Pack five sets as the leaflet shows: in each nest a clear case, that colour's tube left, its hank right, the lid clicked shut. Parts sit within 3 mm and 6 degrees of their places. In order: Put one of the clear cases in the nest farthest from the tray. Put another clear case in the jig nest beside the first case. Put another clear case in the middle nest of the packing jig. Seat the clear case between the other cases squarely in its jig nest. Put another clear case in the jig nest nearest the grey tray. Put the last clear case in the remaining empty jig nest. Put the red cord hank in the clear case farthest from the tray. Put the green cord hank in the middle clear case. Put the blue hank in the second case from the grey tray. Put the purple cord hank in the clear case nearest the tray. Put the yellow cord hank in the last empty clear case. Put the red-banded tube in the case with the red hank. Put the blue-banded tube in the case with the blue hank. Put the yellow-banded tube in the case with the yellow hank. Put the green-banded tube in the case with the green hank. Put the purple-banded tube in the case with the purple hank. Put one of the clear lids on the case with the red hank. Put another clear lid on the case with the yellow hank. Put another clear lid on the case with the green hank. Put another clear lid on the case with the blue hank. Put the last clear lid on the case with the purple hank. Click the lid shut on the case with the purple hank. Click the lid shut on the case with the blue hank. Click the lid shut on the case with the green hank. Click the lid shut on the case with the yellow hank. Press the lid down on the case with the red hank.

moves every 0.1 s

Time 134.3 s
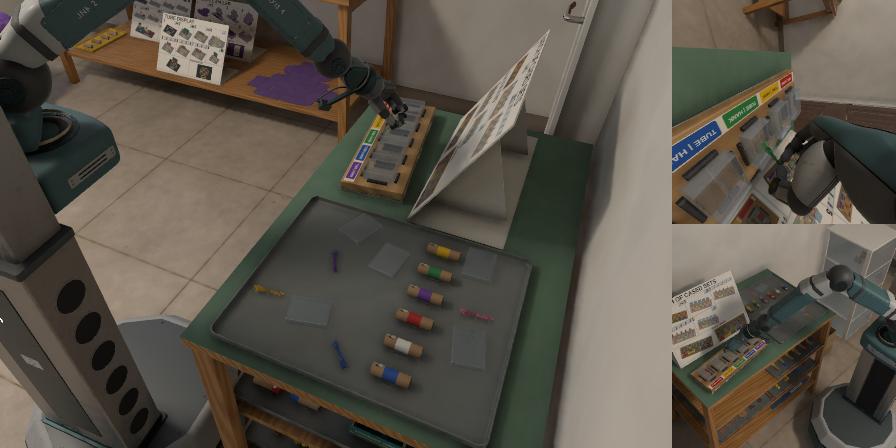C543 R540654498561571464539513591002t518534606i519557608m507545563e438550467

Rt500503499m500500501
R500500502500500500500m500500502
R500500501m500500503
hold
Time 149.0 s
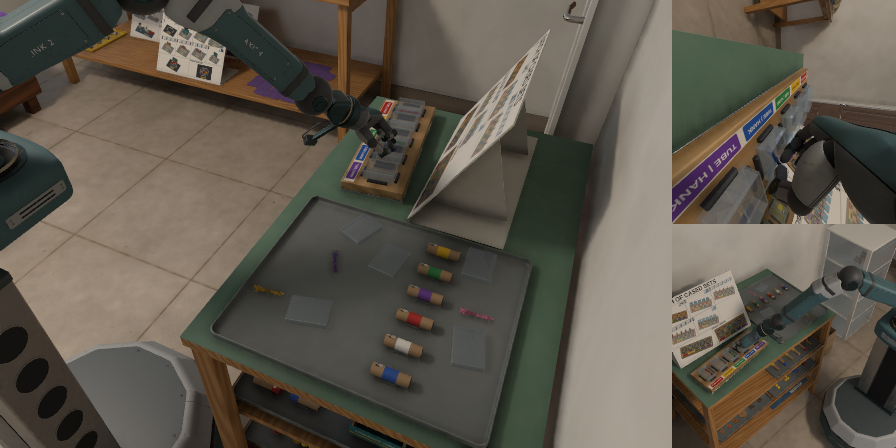C543 R533661483566568468537507593002t518534606i519557608m507545566e430561448

hold
hold
Rt500502499
Rt500501500i500499500
R499500500t500499500i500501500
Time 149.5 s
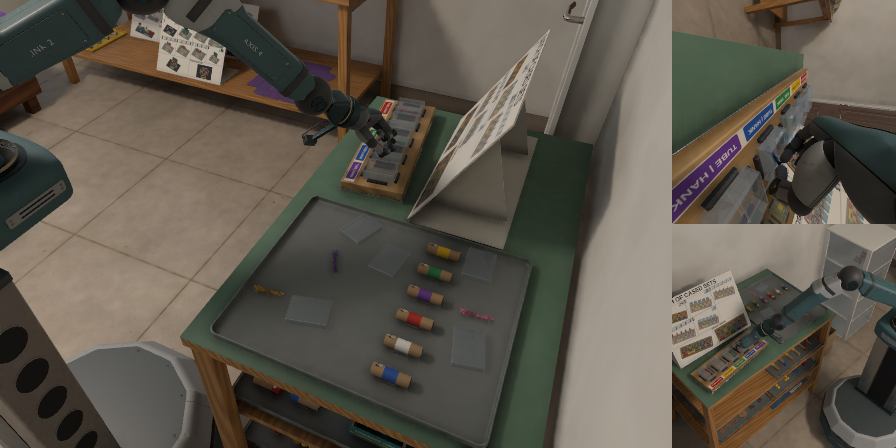C543 R533661483566568468537507593002t517534607i519557609m507545566e430561448

Rt500496500i500503500
Rt500494500i499506500
Rt500492500i499509499m500499504
Rt500493500i499508499m500499505
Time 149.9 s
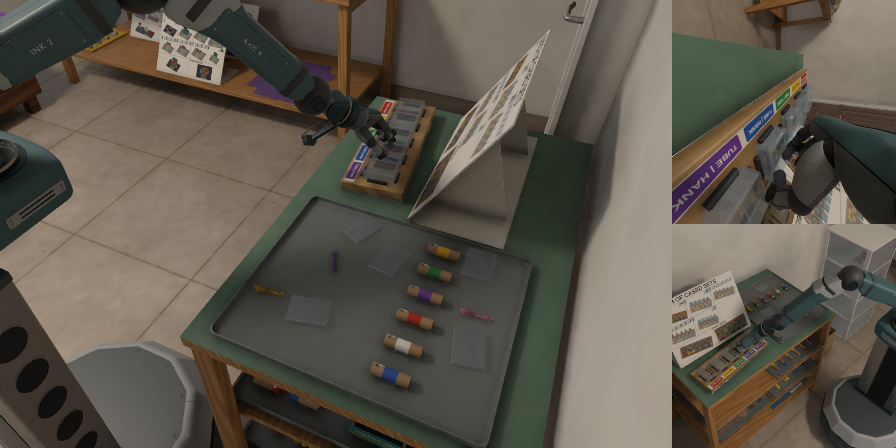C543 R532661483566568468537507593012t517527606i518564608m507544568e429561448

Rt500498500i499506499m500500506
Rt500502500i499501500m500500504
Ri500499500m500500503
R499498500
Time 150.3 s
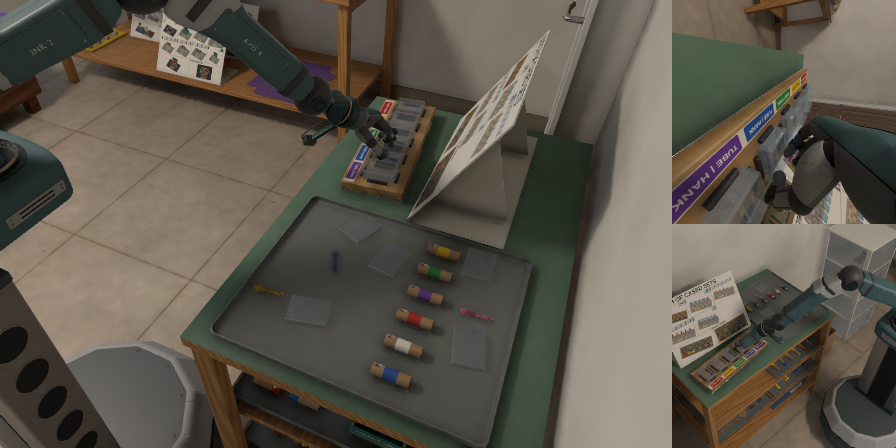C543 R532661483566568468537507593013t517527606i517566607m507544573e429561448

R498490496500501500500
R495481489501502501500
R489478472504507504500
R483482455507513507500t500501500
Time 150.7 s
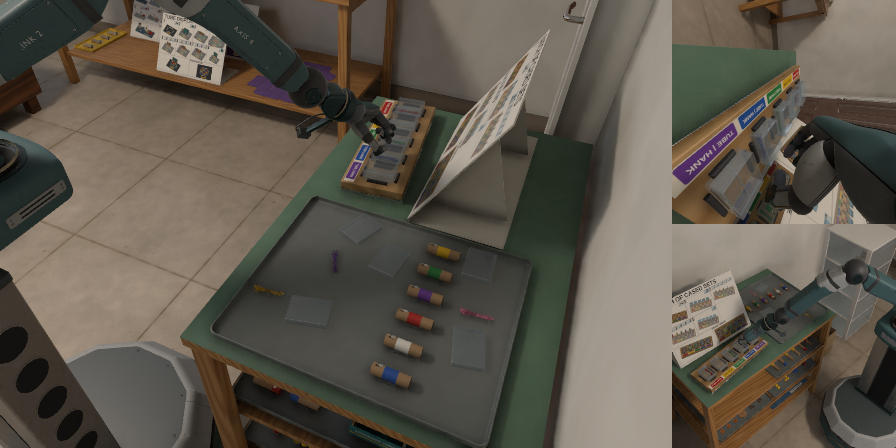C543 R529655476562571467543505590012t517528606i517566607m507544574e427554445

R479488442510518509500i500498499
R477493438511520510500t500502500i500498500
R477497435512522511500i500498500
R477500434512524511500t501500500i500501501
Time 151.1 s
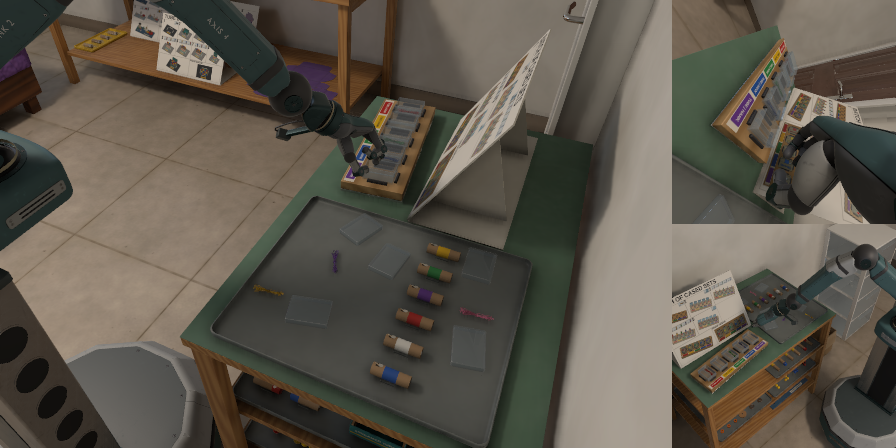C543 R519652451541584464567499575010t517529606i518564607m507544574e422543435

R477503434513525510500t500502499i500498499
R477506434513526509500t500499500i500500501
R477510434512526509500t500501499i500498499
R478513435511525508500t500500501i500500501
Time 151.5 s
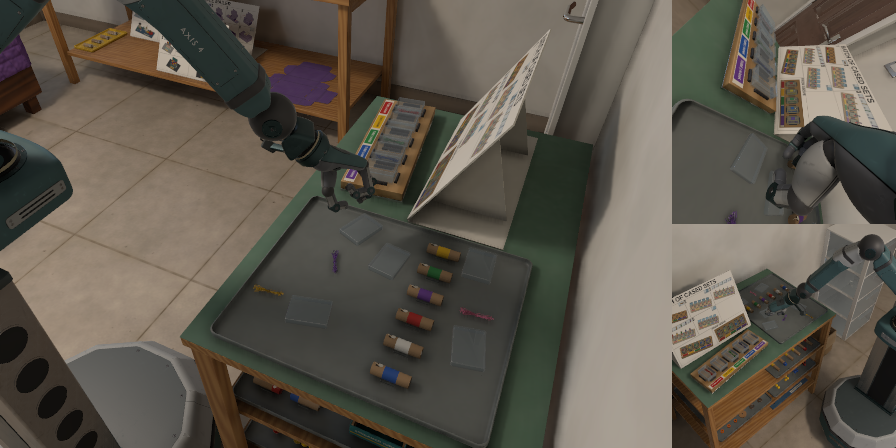C543 R509656426518594470589498546009t517530606i518564607m507544574e419538424

R480518441509523506500
R482520450507519504500
R487519465504512503500
R493514479502506501500
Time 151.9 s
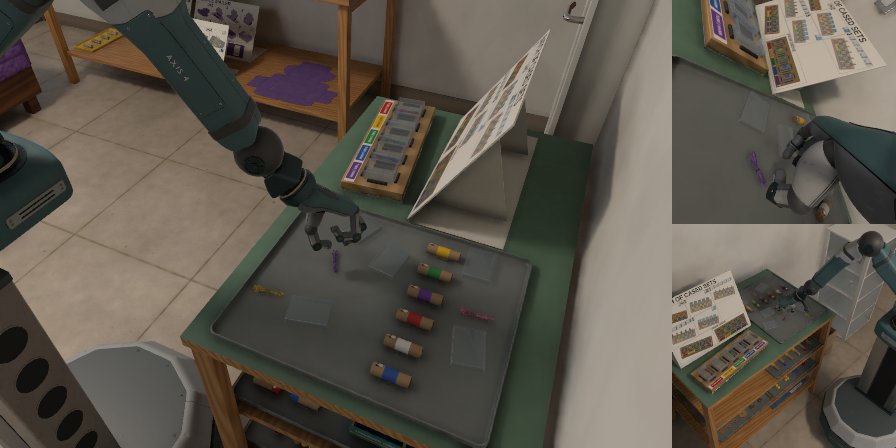C543 R502663409506597476597500525009t517530607i518564608m507544574e420539415

R497509489500503500500
R499504494500501500500
R499502497
hold
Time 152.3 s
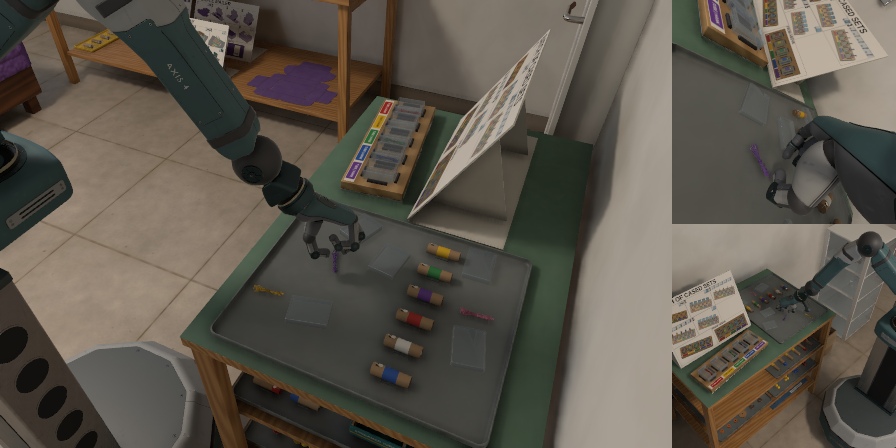C543 R501665407506597476597500523009t517530607i518564608m507544574e421540414

hold
R500500499
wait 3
R500510500
R500520499501501501500
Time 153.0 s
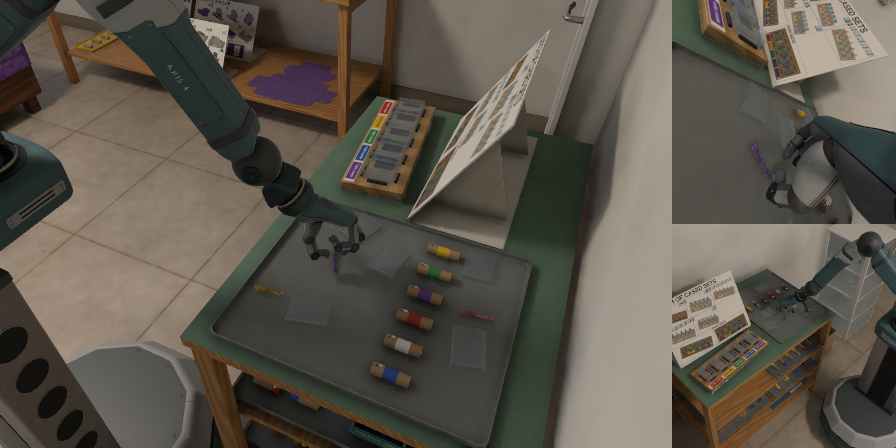C543 R501666407506597476597500523009t517530607i518564608m507544574e422541414

R500524499
R500519500500500500500
R499511500
hold
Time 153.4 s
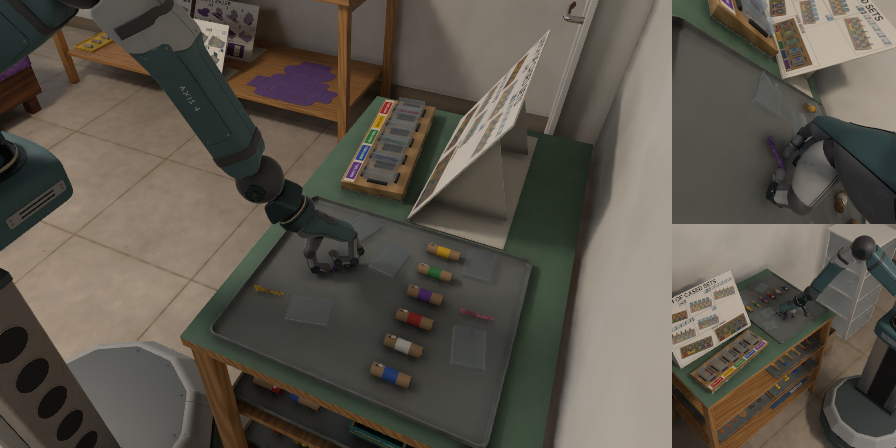C543 R501674407505597476597500523009t517530607i518564608m507544574e426546413

hold
Rt500505499i500495500
hold
Rt500504500
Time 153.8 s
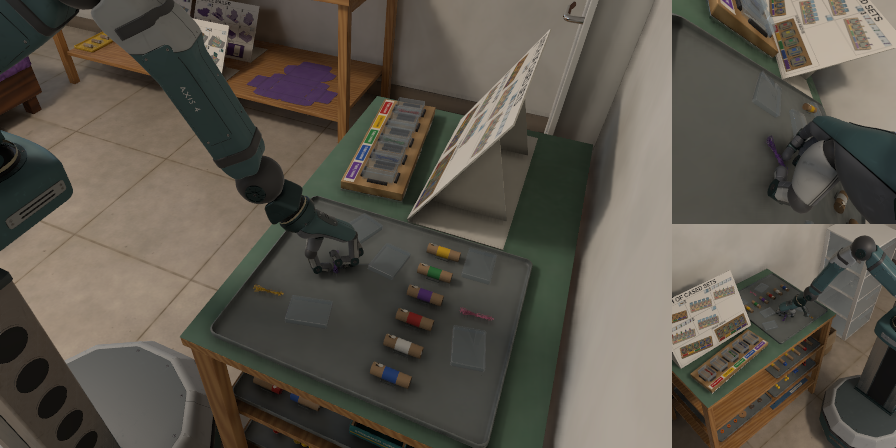C543 R501674407506597476597500523003t517534606i518560608m507544574e426546413

Rt500502500i500495500
hold
Ri500495500
Rt500500499i500499499
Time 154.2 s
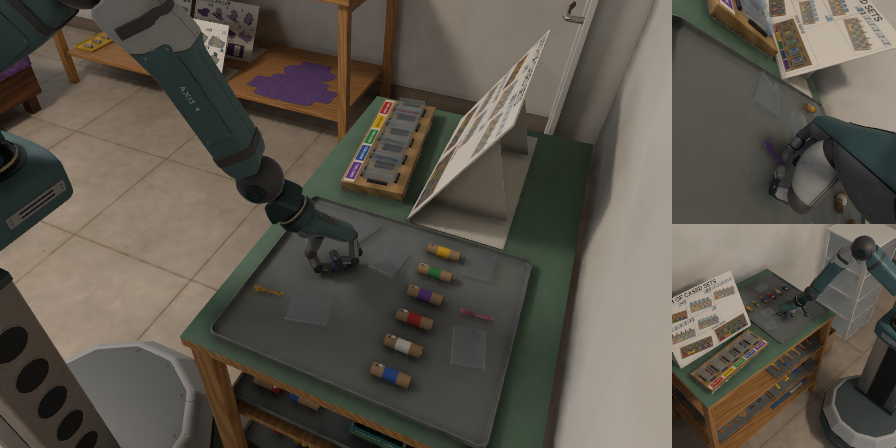C543 R502674407506597476597500523002t517534607i518558608m507544574e426546413

Rt501502498i501497498m500500498
R499501500t501505497i501496497m500500497
R499496500m500500497
R499491500t501506498i501494498m500500497
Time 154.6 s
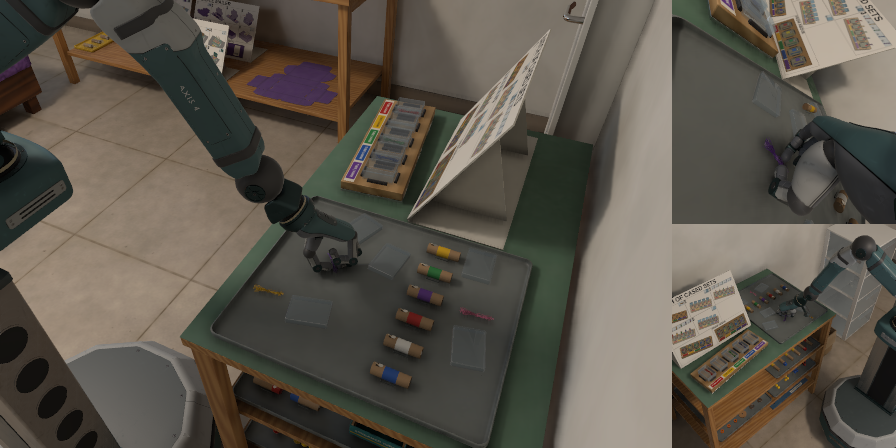C543 R501673407505597476597500523002t518534606i519558607m507544571e426546413

R500484500t501505498i501495498m500500497
R500480500t500503499i500497499m500500497
R500480500i500498499m500500497
R500484500m500500497
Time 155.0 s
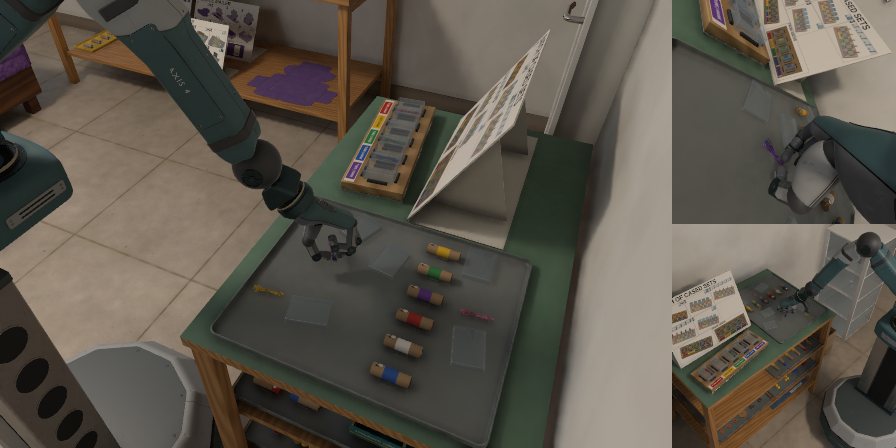C543 R501666407506597476597500523002t518534606i518557608m507544567e422541413

R500491500
R500497500
hold
hold
R503491506499498500500
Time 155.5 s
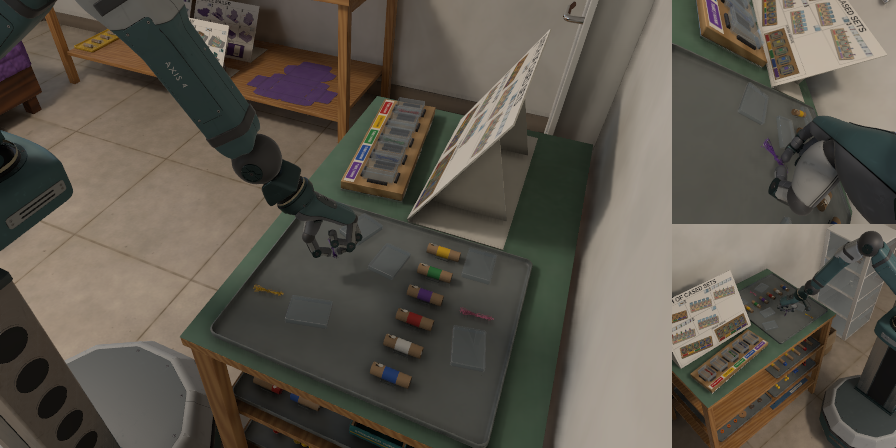C543 R501664407505597476597500523002t518534606i518557608m507544565e421540414

R506482514498495499500
R511475525495489498500t500502499m500500501
R514475535492484498500
R518478543490480497500
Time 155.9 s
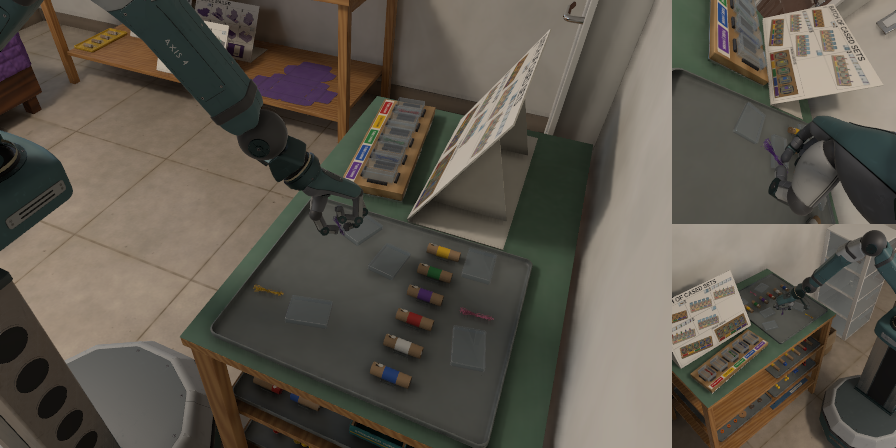C543 R505655416511595471593500536002t518534606i518557608m507544566e418536418

R518484546489478496500
R519489547488477495500t501503499i501497499
R518492547487477494500
R518496547487477494500t500504498i500496498m500501499
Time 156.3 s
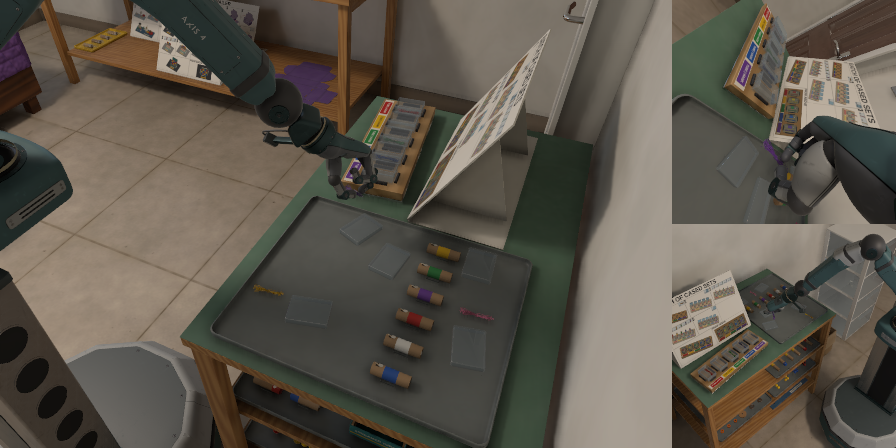C543 R514650433528588462577503564001t518534607i519557608m507544566e418537426

R519498548487478493500t500505498i500496498
R519501549488478493500i501495497m500501498
R519503549488479493500t501506497m500500498
R518507546489481493500t501507497i501494497
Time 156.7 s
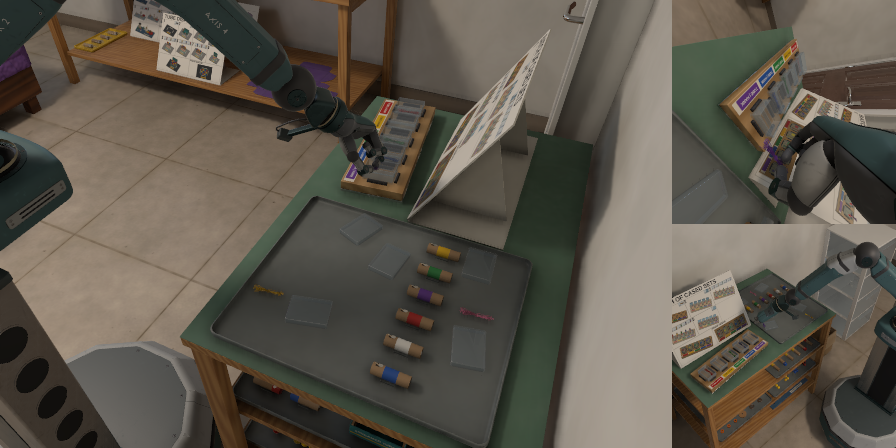C543 R522650452548577458555511583002t518534607i519557608m507545564e422542434

R516509540491484494500m500500499
R510509529494490496500
R506507517498495498500
R502505509499498498500t500506497m500500499
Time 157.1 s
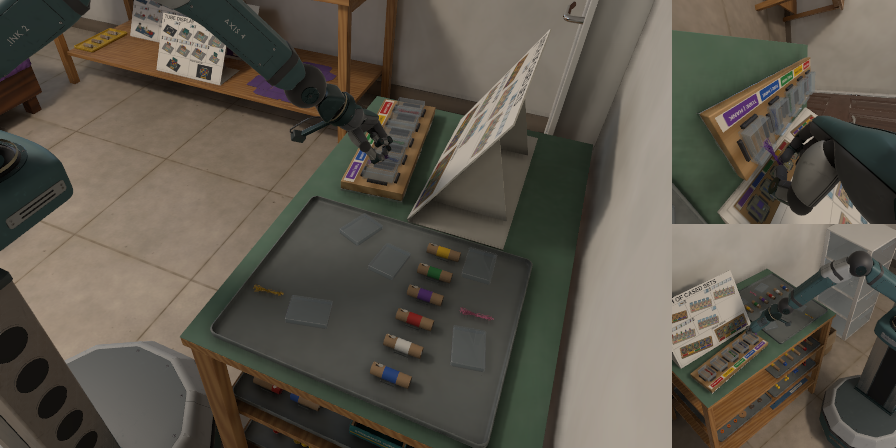C543 R528653464559570460542516590002t518534607i518557608m507545563e425549440

R501503505500499499500t500504498i501496498
R500501503t500503498i500497499m500500501
R501500502m500500502
Rm500499503
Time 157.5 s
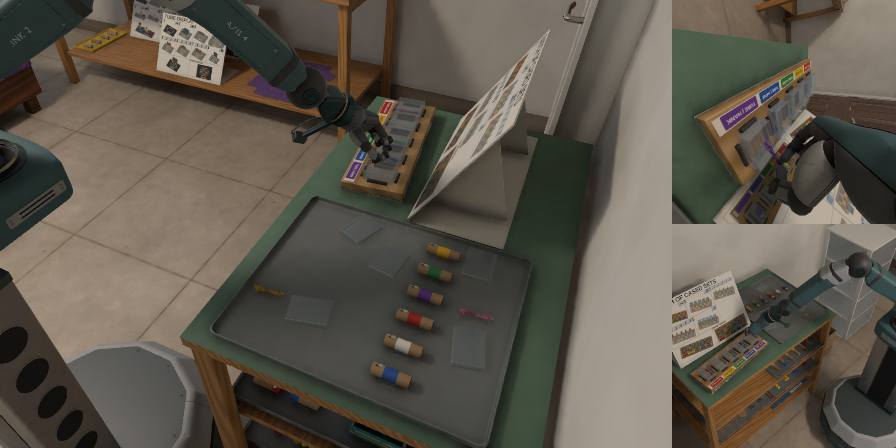C543 R528654466560570461541516590002t518534607i518557608m507545564e426550440

hold
hold
R499506501500500501500
R498512501500500502500
